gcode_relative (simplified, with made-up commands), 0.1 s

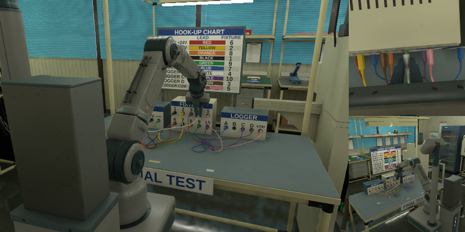R 736 -95 114, 38 -2 -93, -4 -100 0, 10. Base. Camera -499 -311 466, 93 26 -28, 27 -96 0

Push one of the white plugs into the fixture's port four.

G91 G1 X6.7 Y-0.5 Z0.3 A0.0 B0.0 C0.0 S0.2
M100 (base) -0.4 0.0 0.0
